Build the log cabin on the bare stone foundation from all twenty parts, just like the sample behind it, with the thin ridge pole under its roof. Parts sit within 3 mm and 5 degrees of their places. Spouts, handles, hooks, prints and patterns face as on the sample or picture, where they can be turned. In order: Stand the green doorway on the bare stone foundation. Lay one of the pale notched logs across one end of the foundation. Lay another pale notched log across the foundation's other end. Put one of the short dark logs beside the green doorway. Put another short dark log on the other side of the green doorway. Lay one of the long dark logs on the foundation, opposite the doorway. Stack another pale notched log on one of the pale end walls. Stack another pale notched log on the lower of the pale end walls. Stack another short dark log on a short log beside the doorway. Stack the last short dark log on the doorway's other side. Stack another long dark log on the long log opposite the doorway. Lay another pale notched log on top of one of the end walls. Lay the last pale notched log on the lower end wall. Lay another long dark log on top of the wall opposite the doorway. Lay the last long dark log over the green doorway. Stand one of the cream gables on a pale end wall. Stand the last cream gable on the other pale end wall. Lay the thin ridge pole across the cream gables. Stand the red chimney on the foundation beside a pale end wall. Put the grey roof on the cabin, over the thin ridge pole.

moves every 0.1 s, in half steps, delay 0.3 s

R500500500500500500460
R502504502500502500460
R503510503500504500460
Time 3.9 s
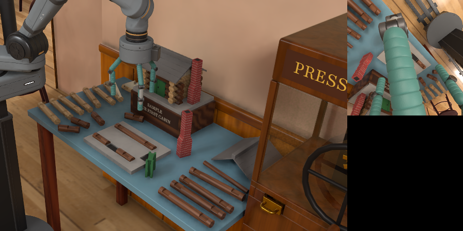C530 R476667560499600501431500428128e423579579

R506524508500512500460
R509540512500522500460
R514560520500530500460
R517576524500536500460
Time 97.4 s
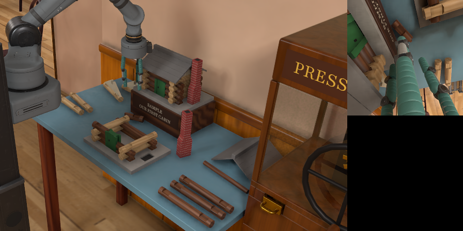C530 R468713666501600509466509406057e428598641

R500584500
R502554500
R502524500
hold
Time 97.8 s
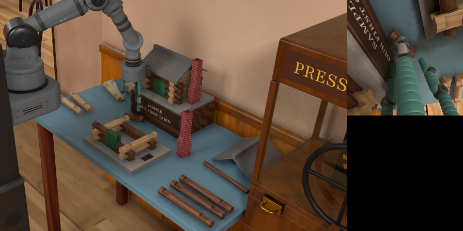C530 R467733666501600510466509406057e434610643

hold
R502510498
R502520498498500502500
R502524498
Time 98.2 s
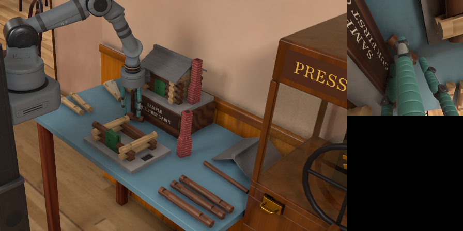C530 R467738666502600510466510406057e435615644

R502520500
R500520500
R500520500
R500514500
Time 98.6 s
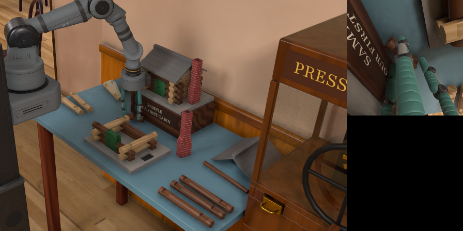C530 R468741665501600509466509406057e437618645

hold
hold
R502500500500500500472
hold
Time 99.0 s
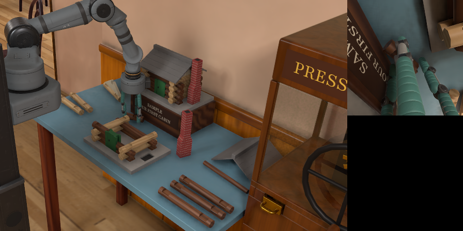C530 R468745665501600509467509406057e438621645

hold
R498502500
hold
hold
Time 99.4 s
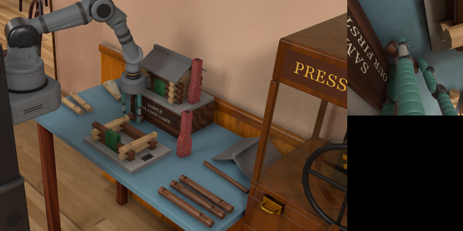C530 R468745666502600509467509406044e438621645

hold
hold
R500496500
R500490500
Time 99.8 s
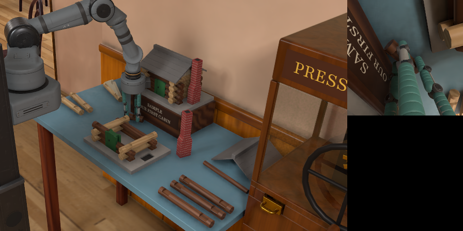C530 R468745666502600509467509406039e438621645

R500472500
R500448500
R500422500
R498402500
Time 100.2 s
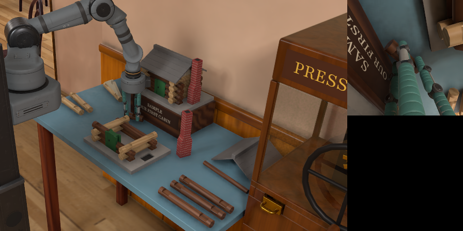C530 R468742666502600509466509406039e437618645

R498392498
R499388494
R499404475498504502500
R496434444497510503500
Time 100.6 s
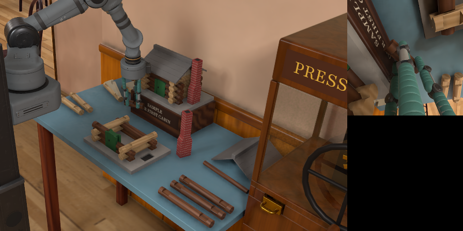C530 R468722665502600509467510406039e431604642

R495466413495516503500
R496488392495520503500
R494504382495520503500
R495512378493520503500
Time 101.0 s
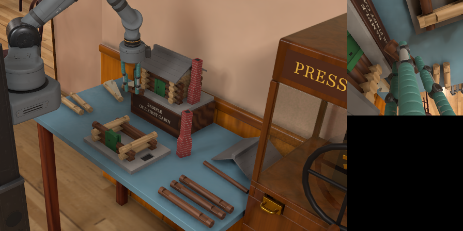C530 R467707657502600508462508408039e426594637

R495516378493520503500e509502443
R494520380493520503500e509506443
R494526382493520503500e519512443
R494530382493520505500
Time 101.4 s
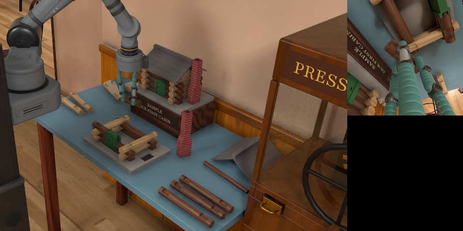C530 R466708632501600505448505414039e426589625

R496536390495520503500
R495542403495518503500
R496540427496512501500
R497534458498506502500
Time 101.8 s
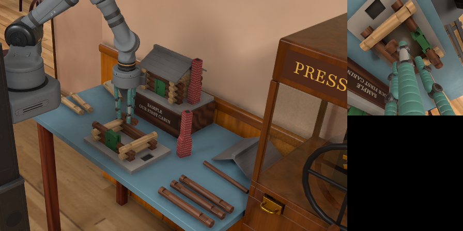C530 R465715605499600502435501424039e432592609

R500522484498502500500
R501510496
hold
hold
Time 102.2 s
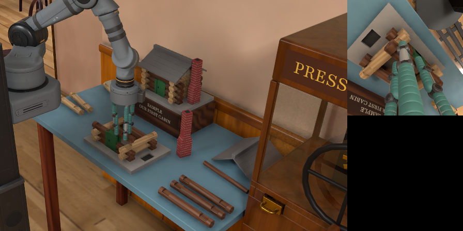C530 R464722594498600501430499428039e436596602

hold
R502502500505500497500
R502506498508500494500
R503516497
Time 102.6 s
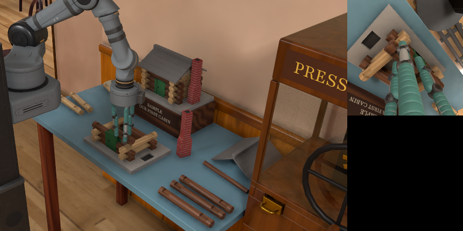C530 R464722594498600500431499428039e436597602

R500526498
R502528500
R502522502
R500516500
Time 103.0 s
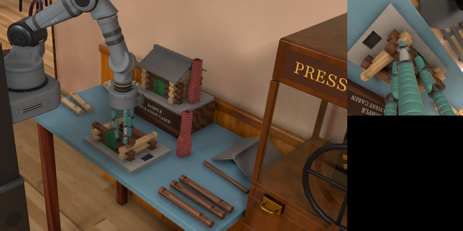C530 R464725594501600503431503428039e436598600

R498512500
hold
hold
R500500500
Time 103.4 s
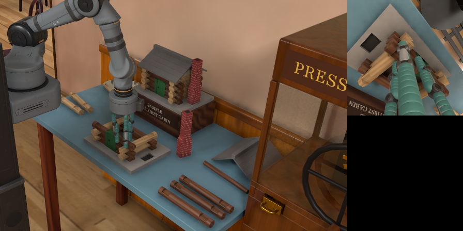C530 R464730594501600503431503428039e438602599

hold
R500500500500500500515
hold
hold
hold
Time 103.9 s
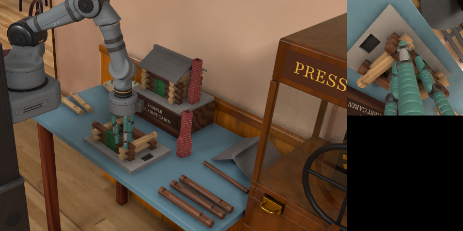C530 R464730594501600503431503428039e439603599

hold
hold
hold
hold
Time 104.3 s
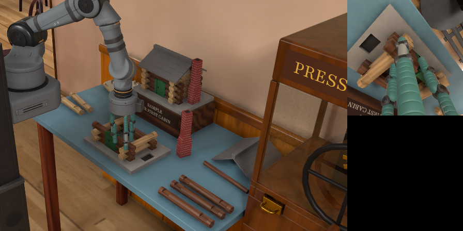C530 R464730594501600503431503428054e438603599

R500494500
R502484500
R506468493
R512458484
R532460460
R553468438500500502500
R567482421
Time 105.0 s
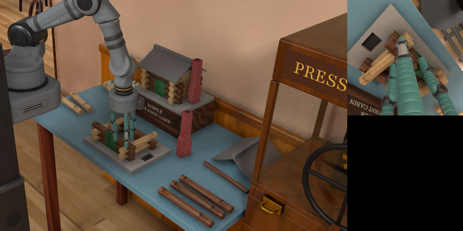C530 R465725593501600503431503428054e437598599

R573494414500500502500
R574504410e550538450
R574512410498500500500
R571520412
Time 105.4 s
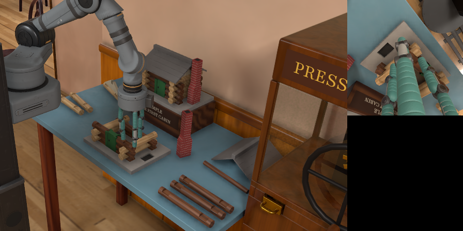C530 R477719579500600503430502428054e445600591

R573524414498500500500
R573528412498498500500
R573532414498498500500
R572536416498500500500
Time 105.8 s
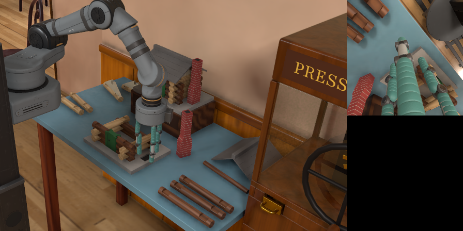C530 R493722560499600503431501428054e458610579

R570538417
R567540423
R559538431497500497500
R542532452
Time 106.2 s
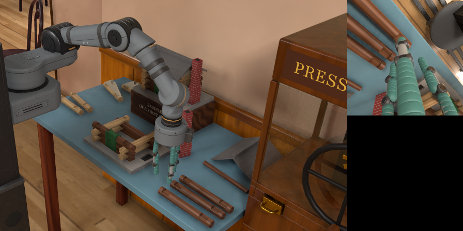C530 R506728544497600502431500428054e468620569

R524522475498500498500
R512510492
R504502499
hold
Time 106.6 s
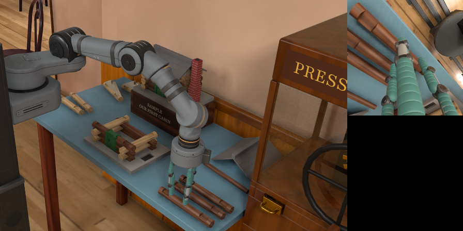C530 R519737529497600501431499428054e479633556

hold
hold
hold
hold
